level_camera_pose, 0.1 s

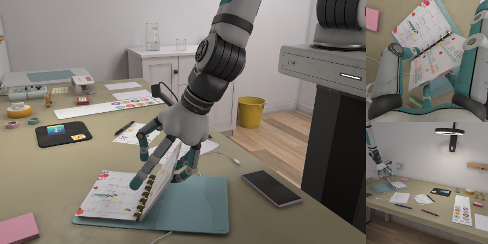R -40 314 589, -42 90 14, 90 43 -7, 60, tips 0 -38 146, 112 -36 130, 22 31 147, -23 30 147, -112 -37 130. Camera 418, 0 35 94, 100 -1 0
R490578397458590514590543493060t500500500i500500500m500500500r500500500l500500500

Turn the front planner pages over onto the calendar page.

R486577399468594514594534493060i502499498r500501500
